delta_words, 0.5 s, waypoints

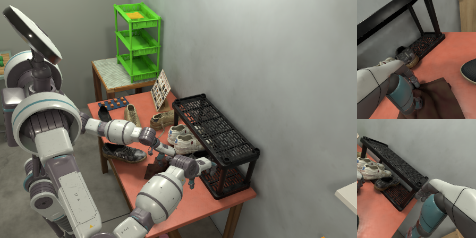R 180 1097 990, 13 98 12, 72 -18 67, 98, tips 21 -1 153, 30 117 155, 6 117 155. L 19 1359 1322, 0 100 0, -97 0 -23, 34, tips 21 -30 153, 31 -83 156, 6 -86 154. Base. Camera 1399, 4 61 79, 100 -7 0

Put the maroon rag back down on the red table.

R right 0 open 1t500500500i500500500m500500500 L right 0 open 16t500507500i498489499m500492500 B500500500
